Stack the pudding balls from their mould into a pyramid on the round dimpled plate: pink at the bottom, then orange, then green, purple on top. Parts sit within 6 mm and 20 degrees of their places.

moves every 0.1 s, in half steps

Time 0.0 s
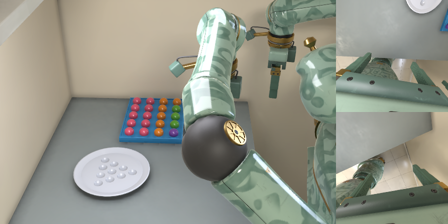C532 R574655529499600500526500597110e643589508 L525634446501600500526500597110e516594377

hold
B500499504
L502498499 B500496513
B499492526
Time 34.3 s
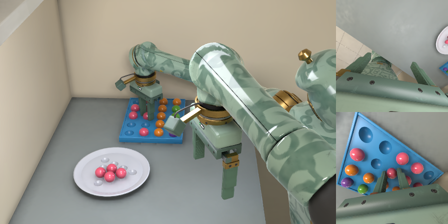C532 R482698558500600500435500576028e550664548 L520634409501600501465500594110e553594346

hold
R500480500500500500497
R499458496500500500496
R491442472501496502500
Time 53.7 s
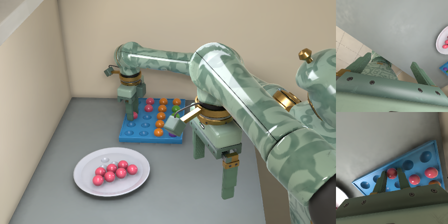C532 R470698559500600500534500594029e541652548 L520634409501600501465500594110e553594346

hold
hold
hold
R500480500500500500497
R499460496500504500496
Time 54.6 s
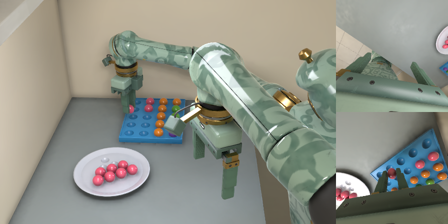C532 R468686547500600501550500587024e538648547 L520634409501600501465500594110e553594346

R483494390498536501500
R481496387498536501500
R482498389497536499500
R482500389497536499500
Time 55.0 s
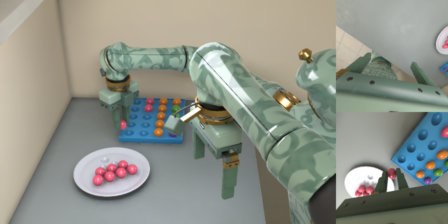C532 R464685523500600501572500570024e532642544 L520634409501600501465500594110e553594346

R481506392498534501500e456470475
R483512398498534501500e454474471
R486514420498532501500e461480476
R491508448498528501500e473484482
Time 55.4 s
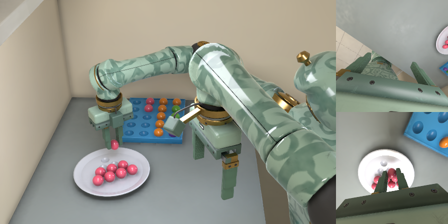C532 R460687502500600501587500550024e523636538 L520634409501600501465500594110e553594346

R497504475498516501500e486494490
hold
R499500498
hold
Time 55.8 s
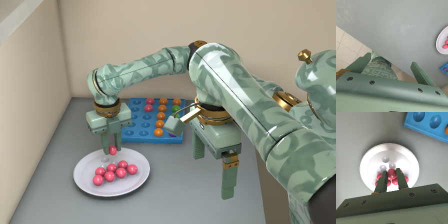C532 R460687499500600500590500543024e522635537 L520635409501600501465500594110e553594346

R502500499
R503516501
R503534501
R503538501
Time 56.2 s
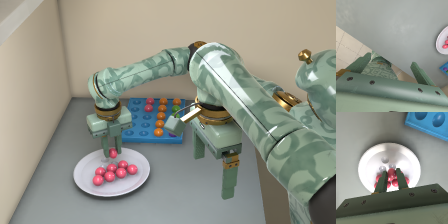C532 R460691499500600500590500543024e522636537 L520634409501600501465500594110e553594346

R503532501
R501522502
R500512500500500500512
R502504499
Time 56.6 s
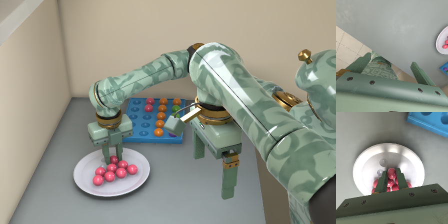C532 R460697499500600500590500543024e521637537 L520634409501600501465500594110e553594346

R502500499
hold
hold
hold
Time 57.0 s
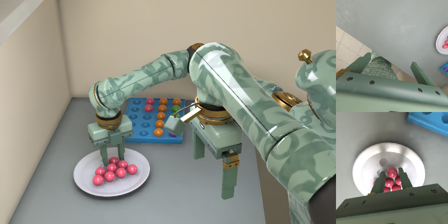C532 R460697499500600500590500543036e521637537 L520634409501600501465500594110e553594346

R501484502
R502466503
R508448519
R514440541
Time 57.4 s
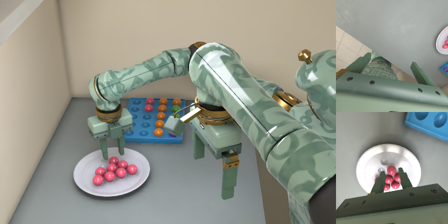C532 R460690501500600500590500543036e523636538 L520635409501600501465500594110e553594346

R522458567500502500500
R528484587
R531498598
R532502597
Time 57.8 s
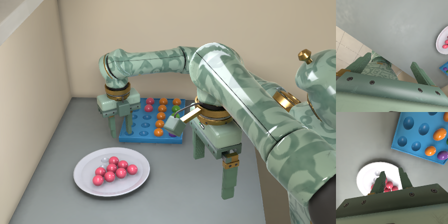C532 R466685518499600500591501542036e532643544 L520635409501600501465500594110e553594346

R532504597
R532504599e541534518
R532504599
R533504598
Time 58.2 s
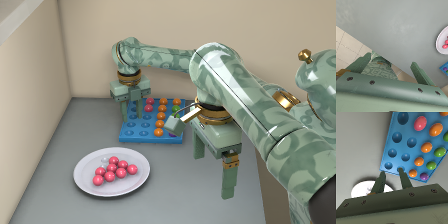C532 R472686539499600499590501543036e542651548 L520634409501600501465500594110e553594346

R532504597
R531506598
R531512598
R529514589
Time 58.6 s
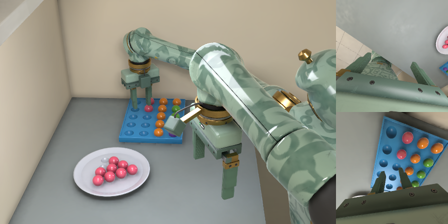C532 R479688560500600499590501543036e547656549 L520634409501600501465500594110e553594346

R522512565
R515508543
R507502522
R503500508
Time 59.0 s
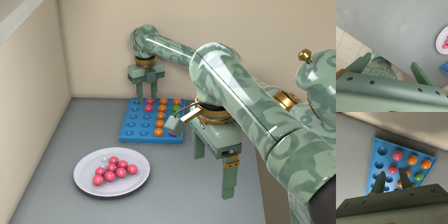C532 R482690570500600499590501543036e547657549 L520634409501600501465500594110e553594346

hold
hold
R502514499
R502530499
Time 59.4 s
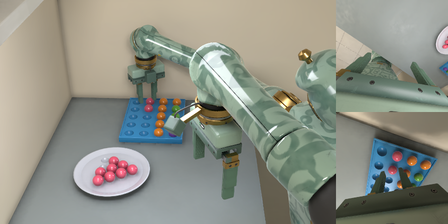C532 R482691571500600500590500543036e548658549 L520634409501600501465500594110e553594346

R500534500
R500528500500500500497
R503518501
R503510501500500500497
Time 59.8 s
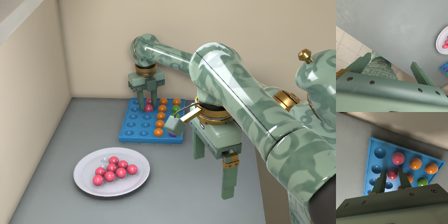C532 R482697571500600500591500542033e549660549 L520634409501600501465500594110e553594346

R502504499
R500502500500500500497
hold
hold
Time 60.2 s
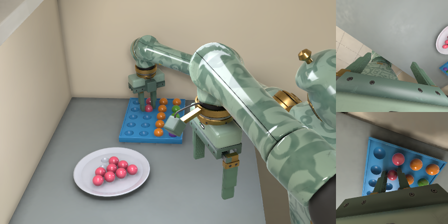C532 R482698571500600500590500543028e549661549 L520634409501600501465500594110e553594346

hold
R502480499500500500497
R499460496500498500496
R491444477500492500500
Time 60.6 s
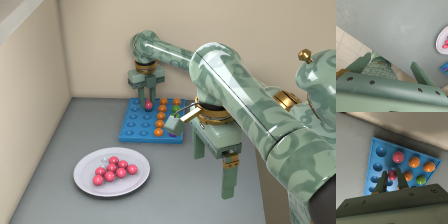C532 R482694570500600500590500543025e548659549 L520634409501600501465500594110e553594346

R483440454500486500500
R470456428500484500500
R462480410500482500500
R459494402500482500500
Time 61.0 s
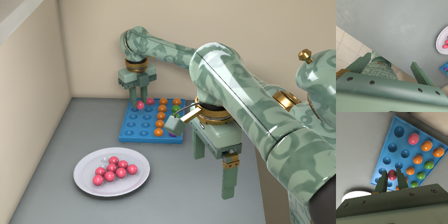C532 R475685553500600501584500555025e544653548 L520634409501600501465500594110e553594346

R458496400499482498500
R458498400497482499500
R458498400498482501500
R458496400498482501500
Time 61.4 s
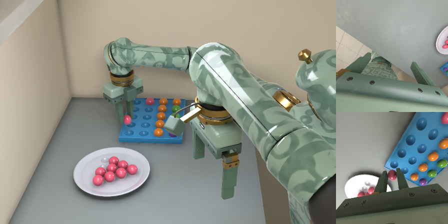C532 R466685532500600501575499566025e536646546 L520634409501600501465500594110e553594346

R458496400498482501500
R458498400498482501500
R459502402498482501500
R459506405498482501500
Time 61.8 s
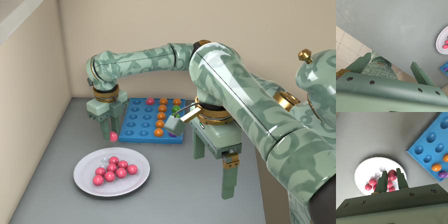C532 R457685510500600500566499575025e525636539 L520634409501600501465500594110e553594346

R461512411498482501500
R470512431498484501500e459484465
R481508455498486501500e471496476
R491502480
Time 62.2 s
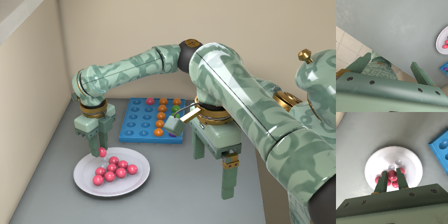C532 R451687497500600500557500582025e515631531 L520634409501600501465500594110e553594346

R498500494
hold
hold
R501516502
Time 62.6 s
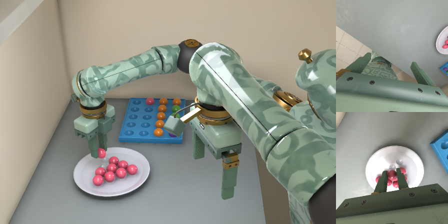C532 R451688496500600500557500582025e515631530 L520634409501600501465500594110e553594346

R501534502
R501540502
R500532500
R500522500
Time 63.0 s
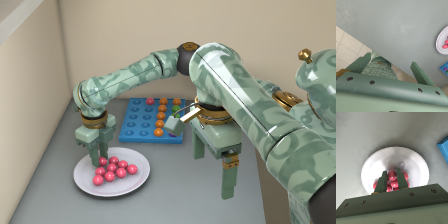C532 R451696497500600500557500582025e515633530 L520634409501600501465500594110e553594346

R500512500500500500507
R501504502
hold
hold
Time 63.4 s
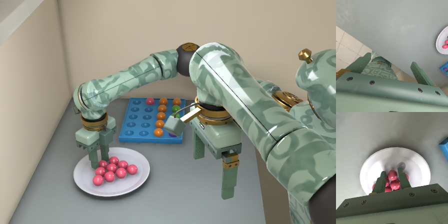C532 R451697497500600500557500582032e514634530 L520634409501600501465500594110e553594346

R502498499
hold
hold
R500482500
R502464503501502502504
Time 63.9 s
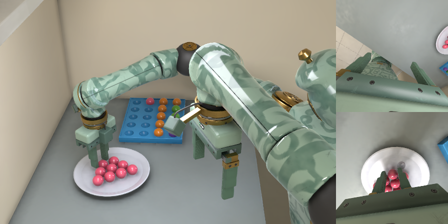C532 R451694497500600500557500582032e514633530 L520635409501600501465500594110e553594346

R510448522502512503500
R519442545503524505500
R527458571506532505500
R534482588506532505500
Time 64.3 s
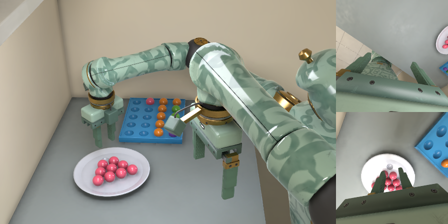C532 R455685508496600503571500570036e521633536 L520634409501600501465500594110e553594346

R538498598506532505500
R539502599508532504500
R541502598508532504500
R540502601508532504500
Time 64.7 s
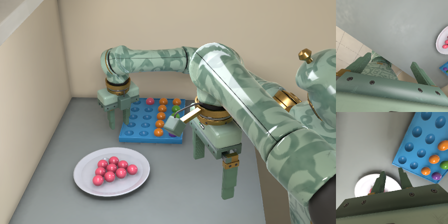C532 R463685530494599509586501552036e533643545 L520634409501600501465500594110e553594346

R540502601507532503500
R540502601508534502500e539540514
R540500601509534503500e537530511
R541502603511532502500
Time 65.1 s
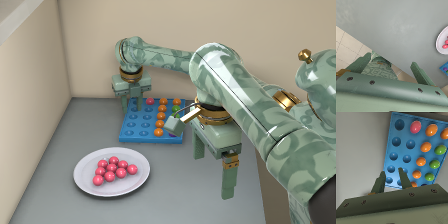C532 R472686552495599515596501529036e542653548 L520634409501600501465500594110e553594346

R543502602510532500500
R542504600510532500500
R540508597510532500500
R537512589508532502500
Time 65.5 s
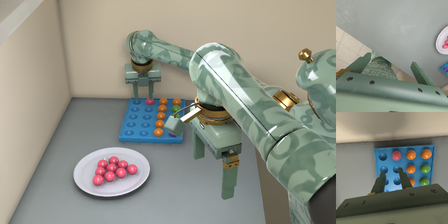C532 R480688573499598522600500506036e548658549 L520634409501600501465500594110e553594346

R531510571508530502500
R522506546507522500500
R510502522506512498500
R503500508
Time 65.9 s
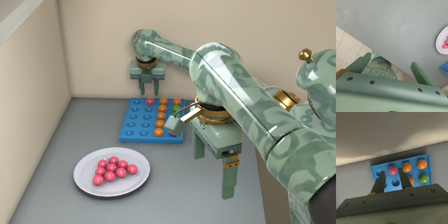C532 R484689581502597526600500492036e549659549 L520634409501600501465500594110e553594346

hold
hold
R502514499
R503530501
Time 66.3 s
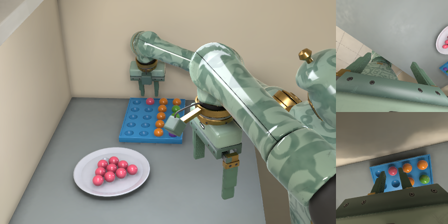C532 R484691581502596526600500492036e549659549 L520634409501600501465500594110e553594346

R503534501
R500528500498500501497
R500520500498500501496
R502512499
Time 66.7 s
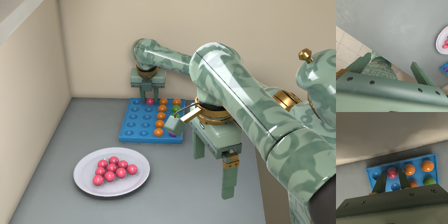C532 R484697581502597525600500492032e550662549 L520634409501600501465500594110e553594346

R502504499500500500497
hold
R500498500500500500497
hold
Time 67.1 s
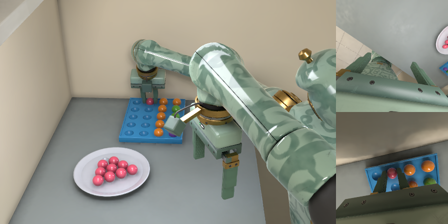C532 R484698581502597526600500492027e550662549 L520634409501600501465500594110e553594346

hold
hold
R503480501500500500497
R501460497500500500496
R490446475500492500500
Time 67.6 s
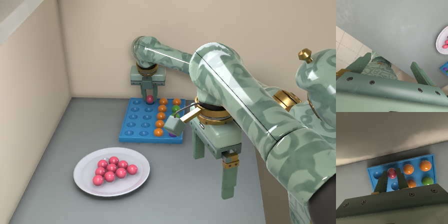C532 R484693581502597525600500492024e550660549 L520634409501600501465500594110e553594346

R479440449500486500500
R470458424500482500500
R463482407500482500500
R460494399500482500500
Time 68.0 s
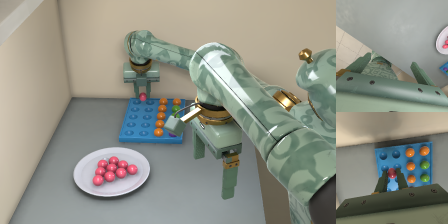C532 R478685566499597526600500504024e547655549 L520634409501600501465500594110e553594346

R460498396500482500500
R460500396499482498500
R459498395497482499500
R459498397498482501500
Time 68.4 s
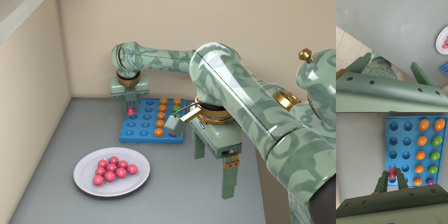C532 R469684543496596526598500518024e539648547 L520634409501600501465500594110e553594346

R459498397498482501500
R459498395498482501500
R460500396497482499500
R460508399497482499500
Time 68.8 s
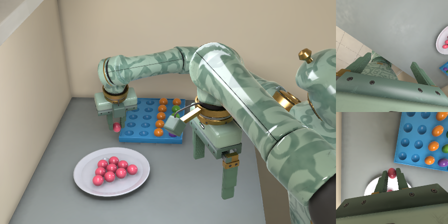C532 R460684521492596525595500531024e528638541 L520634409501600501465500594110e553594346

R461512408498482501500e444468461
R470512428498484501500e459482468
R480510450498486501500e473490478
R490504475
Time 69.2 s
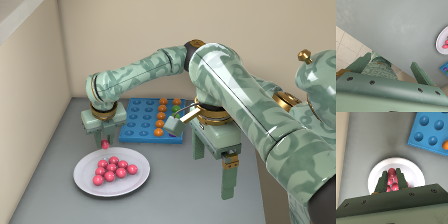C532 R453687505489597524591500542024e518633534 L520635409501600501465500594110e553594346

hold
hold
hold
R503516501500498500500
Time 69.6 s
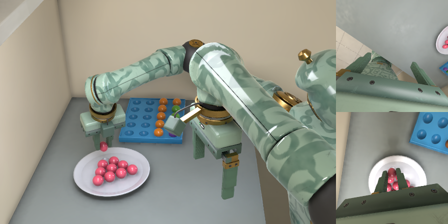C532 R453687504489597523590500543024e518633533 L520634409501600501465500594110e553594346

R503534501
R503540501
R501534502
R500522500
